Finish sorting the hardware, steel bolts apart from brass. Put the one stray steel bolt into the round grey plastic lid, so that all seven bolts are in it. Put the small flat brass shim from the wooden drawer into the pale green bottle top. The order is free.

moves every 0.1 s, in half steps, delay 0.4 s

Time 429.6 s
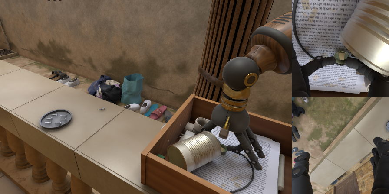C532 R396519499500600500524500403126t500425645i523574647m500574647r477574647e476484519 L559605347505600497418506557018t500519629i523405635m500483630r477403634e619494371

L499474520526480511500i500496496
L493476526527478513500i500496496r500499500
L488476529527476513500
L481476529527476513500
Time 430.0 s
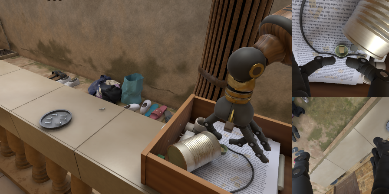C532 R396519499500600500524500403126t500425645i523574647m500574647r477574647e476484519 L559598348503600501415502553018t500519629i523401632m500483630r477399629e622486365

L477476528526476516500
L474474527522476517500
L472474526521476515500
L469474525519476516500
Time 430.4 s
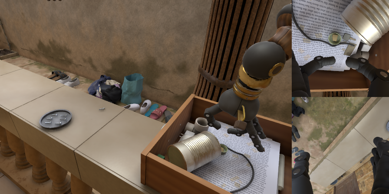C532 R396519499500600500524500403126t500425645i523574647m500574647r477574647e476484519 L557593353492598520408485537018t500519629i523401632m500483630r477398630e622477358

L468474521517474517500
L466474518517474517500
L466474518515474516500
L467474515513472516500
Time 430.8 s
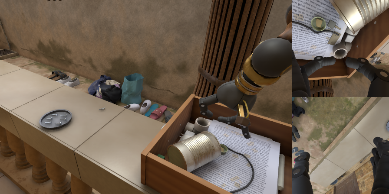C532 R396519499500600500524500403126t500425645i523574647m500574647r477574647e476484519 L551587360476591534406469515018t500519629i523401632m500483630r477398630e622472354

L468476511512472515500
L469478508511472513500
L470478505510472513500
L472480505507472512500
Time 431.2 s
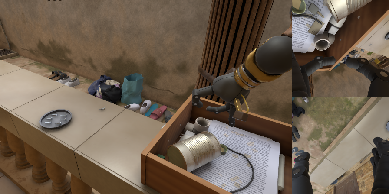C532 R396519499500600500524500403126t500425645i523574647m500574647r477574647e476484519 L543581364458583538410458492018t500519629i523401632m500483630r477398630e623468353

L474482504506472510500
L475484501506472510500
L479486502506472509500
L481488501505470507500
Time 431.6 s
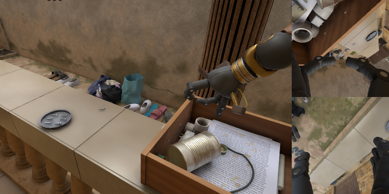C532 R396519499500600500524500403126t500425645i523574647m500574647r477574647e476484519 L536576365442574533419450470018t500519629i523401632m500483630r477398630e624467353

L483488500504470505500
L485490500505472502500
L485492500504472500500
L487494501503470501500
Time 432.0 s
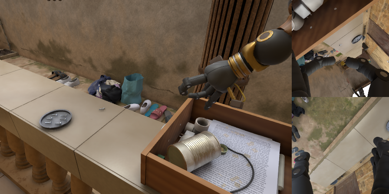C532 R396519499500600500524500403126t500425645i523574647m500574647r477574647e476484519 L530572366431568523431447451018t500519629i523401632m500483630r477398630e627468355

L490496502502470499500
L489496504503472497500
L490498508504472494500
L489498511504470494500
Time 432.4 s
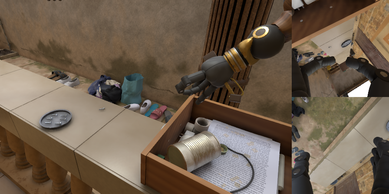C532 R396519499500600500524500403126t500425645i523574647m500574647r477574647e476484519 L526570365426566509445448435018t500519629i523401632m500483630r477398630e629470359

L487498511505470491500
L485500517507472491500
L480500521508472488500
L475500523510472487500
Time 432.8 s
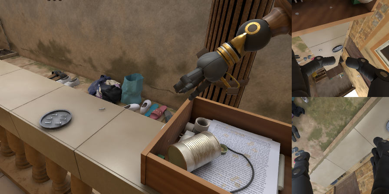C532 R396519499500600500524500403126t500425645i523574647m500574647r477574647e476484519 L524570366427568494460450423018t500519629i523401632m500483630r477398630e633475365

L466500528512472487500
L456502530515472483500
L444502533517474483500
L432502535519474484500
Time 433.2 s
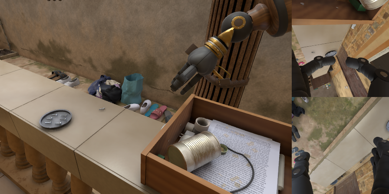C532 R396519499500600500524500403126t500425645i523574647m500574647r477574647e476484519 L521570369435574482475457413018t500519629i523401632m500483630r477398630e634485376

L425502538521474483500
L417500541523476482500
L412500543524476480500
L407496547524478480500
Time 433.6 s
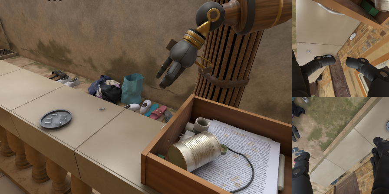C532 R396519499500600500524500403126t500425645i523574647m500574647r477574647e476484519 L511570375448583478490469406018t500519629i523401632m500483630r477398630e625503392

L407492552524480478500
L408488556523480476500
L409482559522482474500
L415476563519484473500
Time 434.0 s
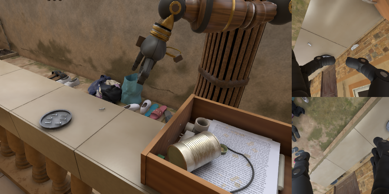C532 R396519499500600500524500403126t500425645i523574647m500574647r477574647e476484519 L493571385464592485506486401018t500519629i523401632m500483630r477398630e599519408

L421470566517484472500
L428468563514484471500
L439468558510486470500
L457476545505490474500
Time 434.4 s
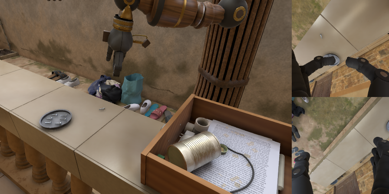C532 R396519499500600500524500403126t500425645i523574647m500574647r477574647e476484519 L473569397482598498519501402018t500519629i523401632m500483630r477398630e566523419

L474488532501494480500
R502498499 L488496518499496487500
L496498506
hold
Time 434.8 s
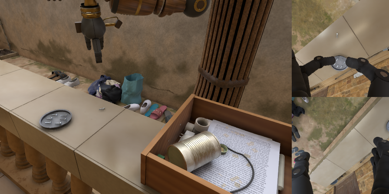C532 R396519499500600500524500403126t500425645i523574647m500574647r477574647e476484519 L457562411504600507532505405018t500519629i523401632m500483630r477398630e538515425

hold
hold
R500502500 L500502500
R500510500e500512500 L500510500e502512499
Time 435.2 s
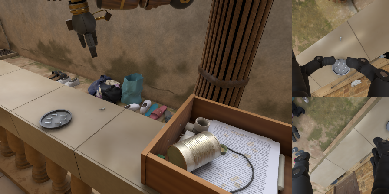C532 R395519499500600500524500403126t500425645i523574647m500574647r477574647e476484519 L454561416514599507535502406018t500519629i523401632m500483630r477398630e530510426

R500522500e500524500 L502522499e500524500
R500532500e500534500 L502532499e500536500
R500540500e500540500 L500540500e500540500
R500550500e503544501 L500548500e502542499
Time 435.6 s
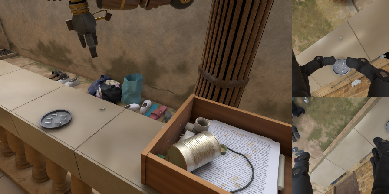C532 R396519499500600500524500403126t500425645i523574647m500574647r477574647e476484519 L454561416514599508535502406018t500519629i523401632m500483630r477398630e530510426

R500550500e503544501 L500550500e501540497
R503544501e503542501 L500544500e500540500
R503536501e500540500 L500536500e500540500
R500536500e500540500 L501536502e500540500
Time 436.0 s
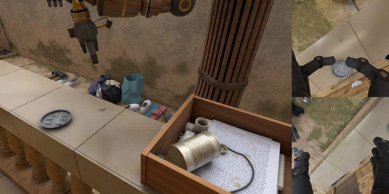C532 R396527499500600500524500403126t500425645i523574647m500574647r477574647e476491519 L454568416514599508535502406018t500519629i523401632m500483630r477398630e530517426

R500538500e500540500 L501538502e500540500
R500540500e500540500 L500540500e502540499
R500538500e500540500 L500538500e500540500
R502538499e500540500 L502538499e500542500
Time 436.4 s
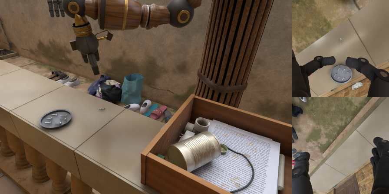C532 R396537499500600500524500403126t500425645i523574647m500574647r477574647e476500519 L454578416514599508535502406018t500519629i523401632m500483630r477398630e530526426

R502540499e500542500 L502540499e500542500
R500540500e500542500 L500540500e499542498
R500542500e500542500 L500542500e500542500
R500542500e500542500 L500542500e500542500
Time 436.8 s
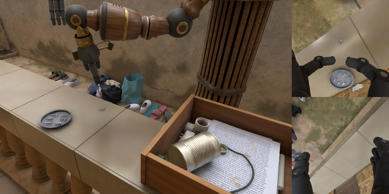C532 R395546499500600500524500403126t500425645i523574647m500574647r477574647e476509519 L454587416514599508535502406018t500519629i523401632m500483630r477398630e530535426

R503540501e500542500 L500540500e500542500
R502538499e500542500 L500538500e500542500
R500540500e500542500 L502538499e500542500
R500536500e498540501 L502536499e500542500
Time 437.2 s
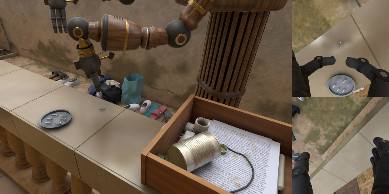C532 R395555499500600500524500403126t500425645i523574647m500574647r477574647e476518519 L454597416514599508535502406018t500519629i523401632m500483630r477398630e530545426

R500526500e498536501 L500528500e500540500
R500514500e498524501 L501516502e500526500
hold
R503500501
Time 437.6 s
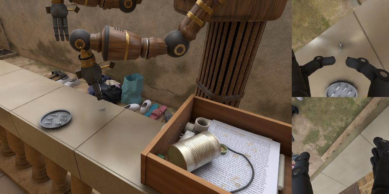C532 R396564499500600500524500403126t500425645i523574647m500574647r477574647e476528519 L454606416514599508535502406018t500519629i523401632m500483630r477398630e530554426

hold
L500502500
hold
L500504500
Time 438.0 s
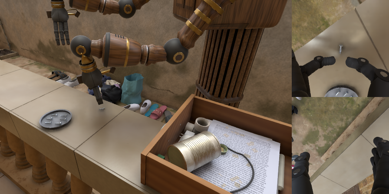C532 R395568499500600500524500403126t500425645i523574647m500574647r477574647e476533519 L454610416514599508535502406018t500519629i523401632m500483630r477398630e530560427

L504518499502504499500
L506536498501508497500
L505546502499510498500
L507548506500508500500
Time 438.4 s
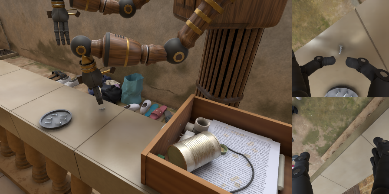C532 R396568499500600500524500403126t500425645i523574647m500574647r477574647e476533519 L454610416514599508535502406018t500519629i523401632m500483630r477398630e530560427

R500500500 L505540507
L503526503
L502512499
hold
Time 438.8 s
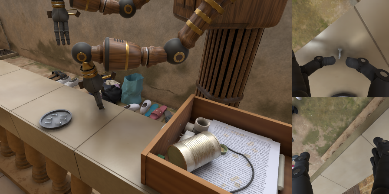C532 R396568499500600500524500403126t500425645i523574647m500574647r477574647e476533519 L455617416516598507531502405018t500519629i523401632m500483630r477398630e530560426

Lt500500501
Lr500498498
Lt500496501i500496497m500505500r500499499
hold
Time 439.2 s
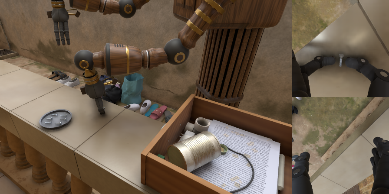C532 R396568499500600500524500403126t500425645i523574647m500574647r477574647e476533519 L455623417516599507529502404018t500519628i523401632m500483630r477398630e531560426

Lt500496501
L501504502t500497501m500505501
Lt500497501
Lm500505500
Lt500497500m500505500
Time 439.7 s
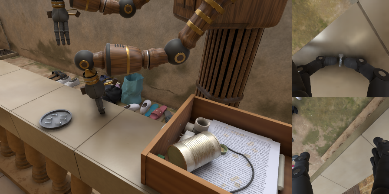C532 R396568499500600500524500403126t500425645i523574647m500574647r477574647e476533519 L455623417515599507529503404010t500515628i523398630m500487630r477398630e531560426

Lt500497500m500504500
Lt500501500m500500501
Lt500500499i500502501m500502499r500501500
L502502499t500499499i500505504m500504497r500504503
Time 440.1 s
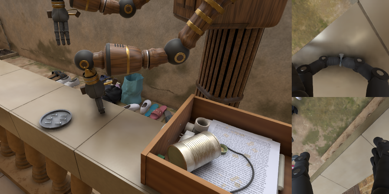C532 R396568499500600500524500403126t500425645i523574647m500574647r477574647e476533519 L455623417515599507529503404002t500512628i523398629m500492630r477398630e531560426

L502496499502500499500i500506505m500503498r500506505
L502486499503500501500t500497499i500506505m500504498r500507505
L502480499503500501500i500506505m500503499r500506504
L499474498503500501500i500507505
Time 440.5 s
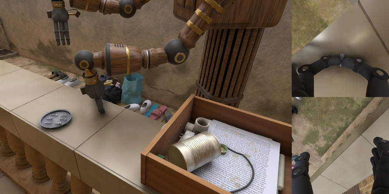C532 R396568499500600500524500403126t500425645i523574647m500574647r477574647e476533519 L455623417515599508529503404000t500512628i523399630m500495630r477399631e531560426

L491466495t500498499i500507504m500502499
L486464493t500499500i500503502r500495496
L490478495i500501501r500493495
Li500499500
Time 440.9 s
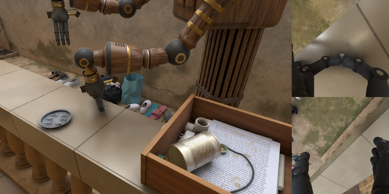C532 R396568499500600500524500403126t500425645i523574647m500574647r477574647e476533519 L455620417514598510529505404000t500511628i523406636m500495630r477410640e531561426

L500500500
Lt500498499i500499499r500495496
L497498497i500497498m500502499
L479492491500500504500
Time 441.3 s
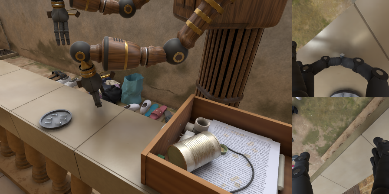C532 R396568499500600500524500403126t500425645i523574647m500574647r477574647e476533519 L453614416514598510529506404000t500511628i523410639m500495630r477410639e529559425

L458488482499500509500i500499499
L439488470499500513500i500499499
L422492460496500517500
L411492455495500521500i500501500
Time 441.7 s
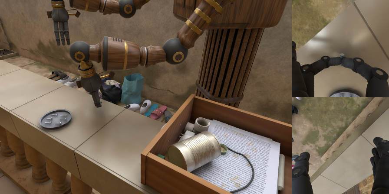C532 R396568499500600500524500403126t500425645i523574647m500574647r477574647e476533519 L452614415514599510529506404000t500511628i523408638m500495630r477408638e529559424

L407492455496498523500
L413490455494498524500i500503502m500503499
L422490460494500524500i500503502r500497498
L439492470497500519500t500497498i500504502m500504498r500498499
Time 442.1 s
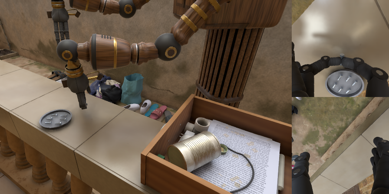C532 R396568499500600500524500403126t500425645i523574647m500574647r477574647e476533519 L437612408503600508528506404000t500511628i523407637m500495630r477408638e521554419

L457494478497500514500i500505503r500499500
L478496487i500504503r500501501
Lt500497499i500503502
Lt500498499i500499500m500502499r500500499
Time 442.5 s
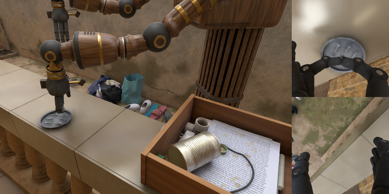C532 R396568499500600500524500403126t500425645i523574647m500574647r477574647e476533519 L418610399487599504528508404000t500511628i523411639m500495630r477407637e510543412

Li500497498r500498498
L501502502501500502500i500496498r500499499
L499514503i500497498r500503502
L499528503
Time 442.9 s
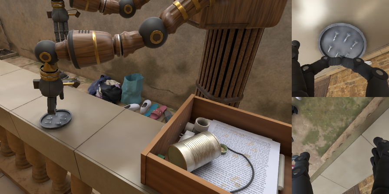C532 R396568499500600500524500403126t500425645i523574647m500574647r477574647e476533519 L414610396483598503527508404000t500511628i523415642m500495630r477408638e507539410

L499534503499502503500i500499499r500502501
L499534503
L501528502
L501518502500500500500
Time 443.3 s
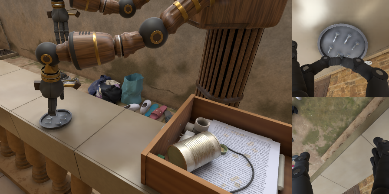C532 R396568499500600500524500403126t500425645i523574647m500574647r477574647e476533519 L414612397482598504527509404000t500511628i523411639m500495630r477408638e507539410

hold
L500500500
L500500500
hold
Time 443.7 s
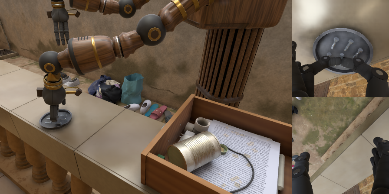C532 R396568499500600500524500403126t500425645i523574647m500574647r477574647e476533519 L414619397481598503526508404000t500511628i523410639m500495630r477410638e506537410

hold
Lt500499499
Lt500499500m500501500
Lt500501500m500499500
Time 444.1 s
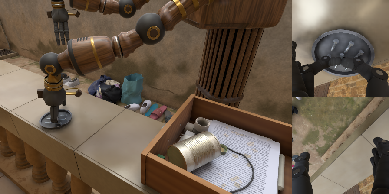C532 R396568499500600500524500403126t500425645i523574647m500574647r477574647e476533519 L414620397481598503527508404000t500511628i523410639m500495630r477410638e505536410

Lt500503500m500497500
Lt500504500m500496500
Lt500506500i500496498m500492500r500497498
Lt500503500i500492494r500492495
Li500491493m500495500r500491493
Li500496497r500493494
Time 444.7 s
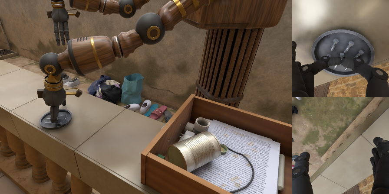C532 R396568499500600500524500403126t500425645i523574647m500574647r477574647e476533519 L414620397481598503527508404000t500512629i523410639m500494630r477410638e505536410

Li500492493r500496496
L500496500i500494494r500496496
L500484500i500496497
L502468499
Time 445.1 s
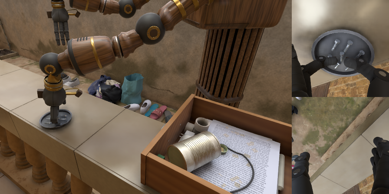C532 R396568499500600500524500403126t500425645i523574647m500574647r477574647e476533519 L414620397481598503527508404011t500516629i523405635m500487630r477402633e505536410

L505452502
L512442502
L519436503r500496497
L521436505
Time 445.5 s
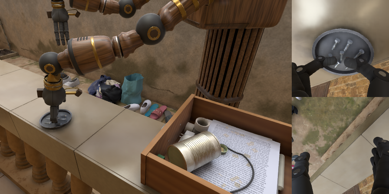C532 R396568499500600500524500403126t500425645i523574647m500574647r477574647e476533519 L414618397481598503527508404013t500516629i523398630m500486631r477403634e505537410

L519448503
L515462500r500496496
L508482499
L502494499r500496497
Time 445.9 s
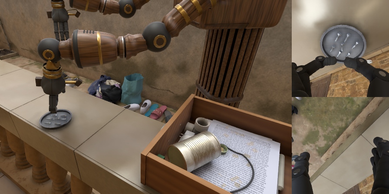C532 R396568499500600500524500403126t500425645i523574647m500574647r477574647e476533519 L416606397481598503526508404013t500516629i523398629m500486631r477403634e511544412

Lr500498498
Lr500497497
hold
hold
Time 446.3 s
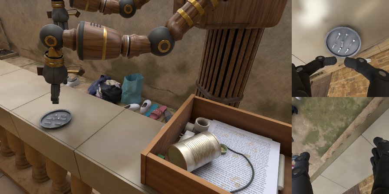C532 R396568499500600500524500403126t500425645i523574647m500574647r477574647e476533519 L419598398481598503526508404013t500516629i523398629m500486631r477401632e514547413

hold
hold
hold
hold
